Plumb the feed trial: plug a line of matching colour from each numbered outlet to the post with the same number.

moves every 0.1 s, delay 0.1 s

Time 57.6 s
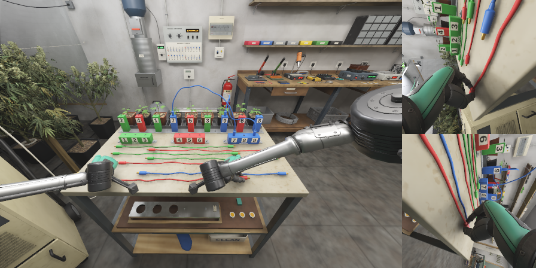C535 R539609331571571501499500600000t515536624i516558626m507544569r490540561l479540555e576528295 L403610330429570499502501400000t516464623i519441624m506456563r490459557l478459552e379541253 E500528

R498482501t502512496i503485495m500500497r500500497l500500498 L502480500t504479492i502521491r499499499l500499499
R499481500m500500497l500501498 L503475499t503487496i502513495
R499487499m500500497r500501498l500501498 L502482500t503491497i501510497r500499499
R499494499m500500497 L501492500r500499500
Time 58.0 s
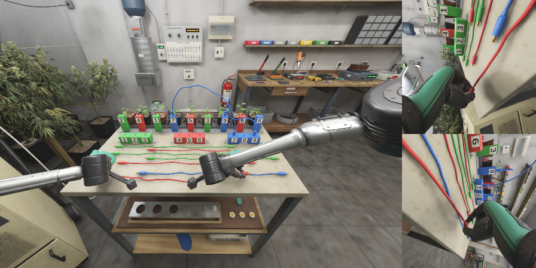C535 R539602331571571501499500600001t515535624i517559626m507544566r491540558l479540553e578524293 L404603330429571499501500400001t516464624i516441624m506455563r490458556l478458551e378540251 E500528

hold
R500500501m500501498r499501499l500501499 L500500500t501490497
hold
hold
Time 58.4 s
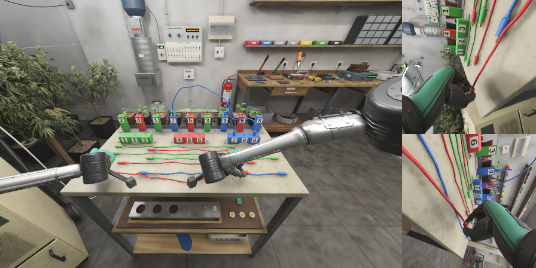C535 R538601331571571501499500600001t515535624i517558626m507545563r490541557l478541551e578523293 L404602330429571499501500400001t517464623i516440625m506455563r490457556l478458551e378539251 E500528

Rr500502499
R496495501501502503500 L500495502502498497500
R488486503504505508500 L500486505505496492500t500490497
R481477506507508513500 L500477507508493488500
R476471508509509516500 L500472508510492485500
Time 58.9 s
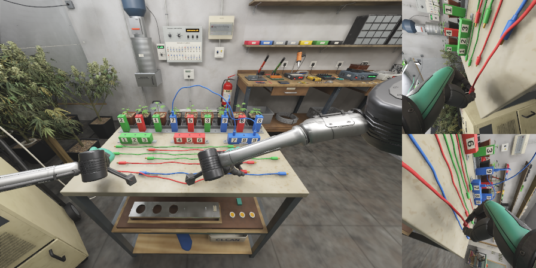C535 R536599331567574500502498600002t515535624i517558626m507545562r490543556l478542551e578523293 L404600331433574499504503400001t517464624i516440625m506455563r490457556l478458551e378539250 E500528

R473471511510511518500 L500470514511491483500
R471473516511512520500 L499469521512490481500
R470478522512512522500t503514496 L499471532513489480500
R471483528512512522500 L499476542513489479500e505491513
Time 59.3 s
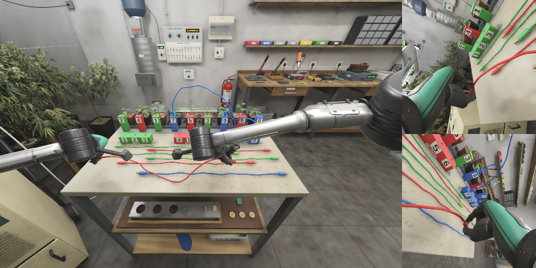C535 R525588336547588503519487597002t515535624i517558626m507545562r490543556l478542551e577521293 L404588337451587505519516403001t516464624i516440625m506455563r490457556l478458551e377537246 E500528

R472488531512512522500t503517494i501483493 L499478549514489479500
R472491533512512522500t503519493i502480492 L499479551514489480500t500489496i502512495
R471493533512512522500t504522491i504478490 L499481552514489480500t500486495i503515494
R471492533513512522500t504525490i505476489 L499481552514489480500t500483494i503518493
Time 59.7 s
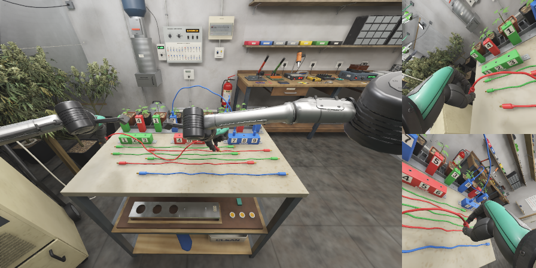C535 R512583348519597512540481590001t516535624i516558626m507545562r490543556l478542551e573523294 L405580356477596516540525412001t516464624i516441625m506455563r490457556l478458551e379534253 E500528

R471492533513512522500t504527488i506473487 L499481552514489480500t501480492i503520492e515497526
R472492533513512522500t503528488i506472487 L500481552514489480500t502478491i504522491e517498527
R472494532512512522500 L500482551514490480500t503475489i505524489e519497528
R472496532513512522500 L500484550513490480500
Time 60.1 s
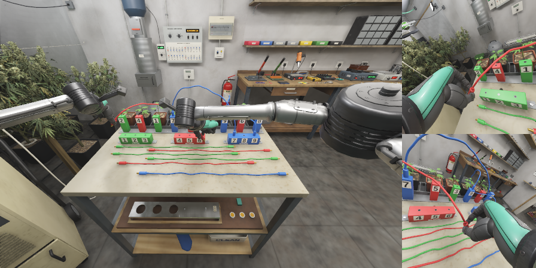C535 R499580362492596528561482577001t516536624i516558626m507545562r490543556l478542551e566528297 L405572378500595533560526425001t515464623i516441625m506455563r490457556l478458551e385533264 E500528

R473499531512512521500 L499487547513490481500
R476505529512511520500 L500496543513490482500t503476490
R480512527511510518500 L500507537513490483500
R484518523509509515500 L501516530511491485500
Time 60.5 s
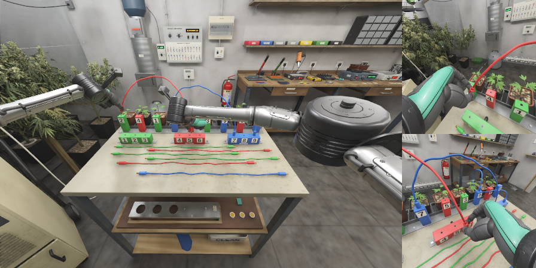C535 R487579376471585545577492564001t516536624i516558626m507545562r490543556l478542551e556534298 L406567397519584550577519439000t515464623i516441625m506455563r490457556l478458551e394534274 E500528

R488519519508507513500 L500519523509493488500
R490517515507506510500 L500518517507495490500
R494512510505504507500 L500513511505496493500
Lt503479492i504521491
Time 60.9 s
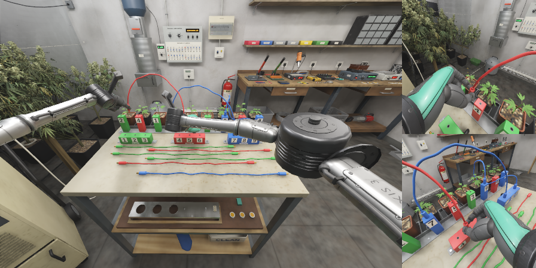C535 R481586384462573557584501554001t516536624i516558626m507545562r490543556l478542551e549541297 L406573408528573563585511449000t515464623i516441625m506455563r490457556l478458551e400540280 E500528

Rt502525489i505475488 Lt502487495i503514495
Rt500517494i503483493 Lt501491497i502510497
Rt500513496i502486495
hold
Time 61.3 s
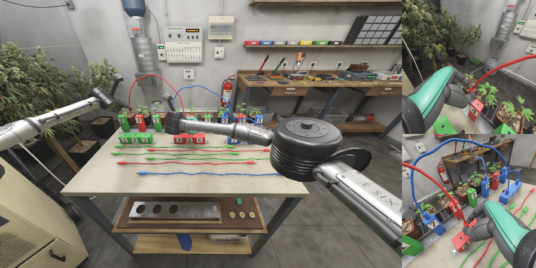C535 R480587386461570559585502553001t516536624i516558626m507545562r490543556l478542551e547543297 L406574409529570565587510451001t515464623i517441625m506455563r490457556l478458551e401541281 E500528

Li501511496
hold
hold
hold
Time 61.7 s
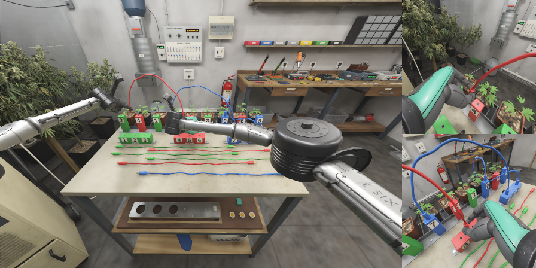C535 R480587386461570559585502553002t515535625i516558626m507545562r490543556l478542551e547542297 L406575409529571565587510451002t515465624i516441625m506455563r490457556l478458551e401541281 E500528

hold
hold
hold
hold
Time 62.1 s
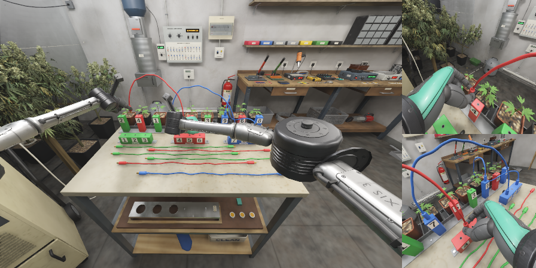C535 R480587386461570559585502553002t515535625i516558626m507545562r490543556l478542551e547542297 L406575409529571565587510451002t515465624i516441625m506455563r490457556l478458551e401541281 E500528

hold
R491502500501500499500e490506498 L508502501500500496500
R482504500502500498500e479512496 L516504502499500493500
R478507499502500498500t501515495i503484495e475512494 L519506503498500491500
R483507500502500498500t501514495i503486495 L514506503498500492500t502490497i501510497
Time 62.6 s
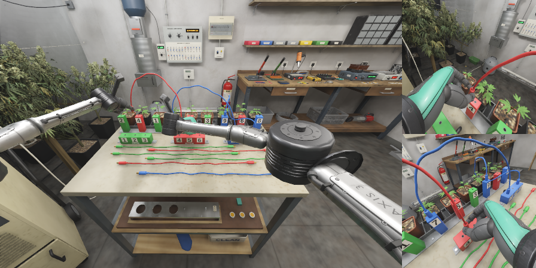C535 R477588386462570560585501553002t515535625i516558626m507545562r490543556l478542551e543545296 L409575410532569564587505451002t515465624i516441625m506455563r490457556l478458551e402542282 E500528

R491507502502500499500 L508507503
R497508503 L502507503
Ri501486495 L500504502
hold
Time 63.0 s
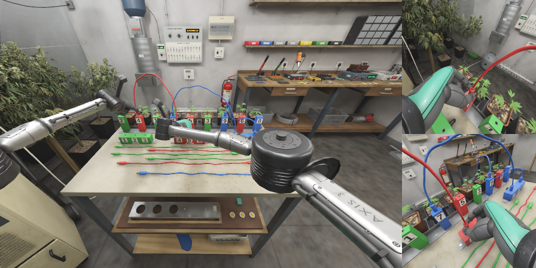C535 R473591387463569562585498553002t515535624i517558626m507545562r490543556l478542551e537547295 L413579411537568563587498451002t515465624i516441625m506455563r490457556l478458551e405543284 E500528

hold
hold
hold
hold
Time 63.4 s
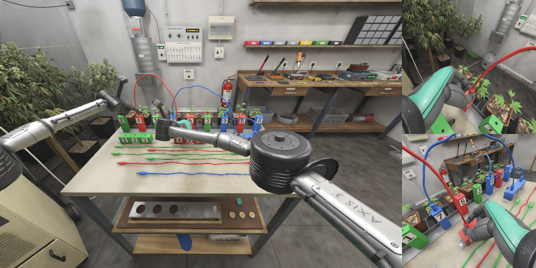C535 R472592387463569562585498553002t515535624i516558626m507545562r490543556l478542551e537548294 L413579411537568563587498451002t515465624i516441625m506455563r490457556l478458551e405543284 E500528

hold
hold
hold
hold
R501502501 L499501500
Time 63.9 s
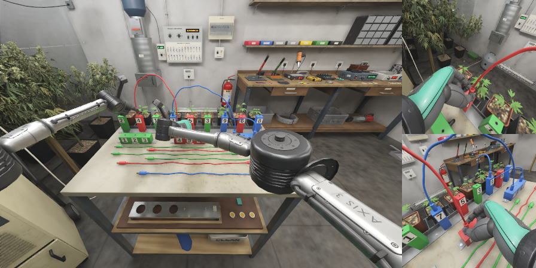C535 R472592387463569562585498553002t515535624i516558626m507545562r490543556l478542551e537548294 L413579411537568563587498451002t515465624i516441625m506455563r490457556l478458551e405543284 E500528

R501504502 L499503501
R501504502 L499504502
R500503501 L500503502
R500505500 L500504500
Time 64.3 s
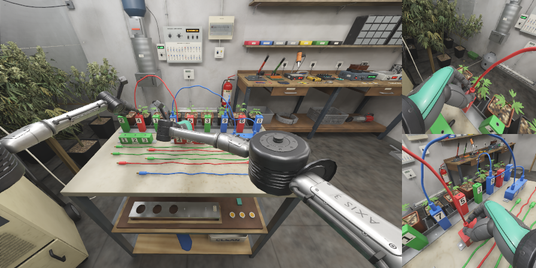C535 R473593388463569562585498553002t515535624i516558626m507545562r490543556l478542551e536548294 L413580412537568563587498451002t515465624i516441625m506455563r490457556l478458551e406544284 E500528

R500506499 L501505499
R500505499t501515495i503484494 L500505499
Rt500518494i503481493 Lt502487496i502513495
Rt501520492i504479491 Lt502484495i503516494
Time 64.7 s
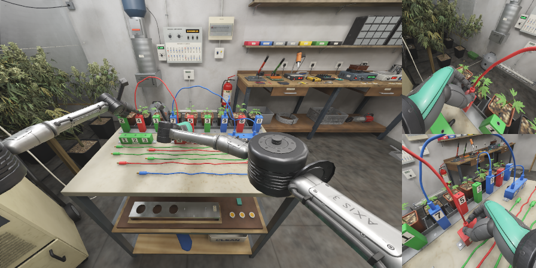C535 R473594388463569562585498553001t516535624i516558626m507545562r490543556l478542551e536549294 L413581412537568564587498451001t516464624i516441625m506455563r490457556l478458551e406544285 E500528

Rt501523491i504476490 Lt502482493i503518492
Rt501526489i503474488 Lt502479491i504521491
Rt502528488i500471486 Lt502477490i504523490
Lt502476490i504524489
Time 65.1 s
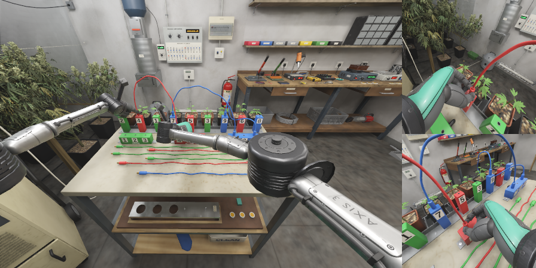C535 R472595388463569562585498553000t515536624i519558626m507545562r490543556l478542551e536549294 L413582412537568563587498451000t516464623i519441625m506455563r490457556l478458551e406544285 E500528

Rt504527488 Li501525488
hold
hold
hold
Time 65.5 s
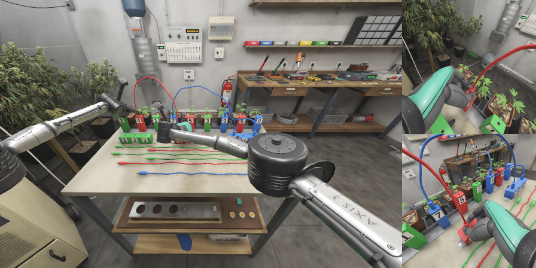C535 R473595388463569562585498553000t515536624i516558626m507545562r490543556l478542551e536549294 L413581412537568563587498451000t516464623i516441625m506455563r490457556l478458551e406544284 E500528

hold
hold
hold
hold
